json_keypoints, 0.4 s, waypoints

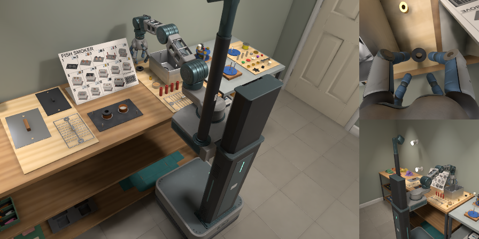R 770 14 100, 6 -2 -100, 86 51 4, 65, tips 0 -42 158, 43 0 158, 0 42 158, -42 0 157. Base. Camera -636 827 1063, 55 -48 -68, -59 -80 9
{"arm": {"points": [762.7, 15.6, 219.5, 733.5, -8.3, 97.9, 806.8, 35.3, 101.7], "thumb": [0.0, -42.4, 157.6], "index": [42.7, 0.0, 157.8], "middle": [0.0, 42.0, 157.7], "ring": [-42.4, 0.0, 157.5]}, "base": [0.0, 0.0, 0.000]}

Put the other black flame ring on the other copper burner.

{"arm": {"points": [763.1, 14.5, 149.0, 733.6, -9.2, 27.3, 807.4, 34.3, 31.2], "thumb": [0.0, -42.8, 157.6], "index": [42.8, 0.0, 157.8], "middle": [0.0, 42.1, 157.6], "ring": [-42.0, 0.0, 157.3]}}
